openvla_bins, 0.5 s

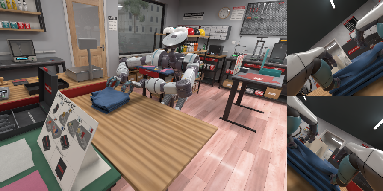R -312 -73 1367, -44 78 -44, -13 -54 -83, 49, tips 21 23 153, 29 92 154, 6 92 155. L -164 -28 1281, -53 75 -39, 32 60 73, 46, tips 21 -26 152, 30 -92 155, 6 -92 154. Base. Camera 572, 5 -92 -39

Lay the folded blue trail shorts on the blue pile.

131 123 130 128 128 128 102 128 129 128 128 128 128 128 128 128 130 123 130 128 128 128 121 128 130 128 128 129 128 128 128 128 128 128 128
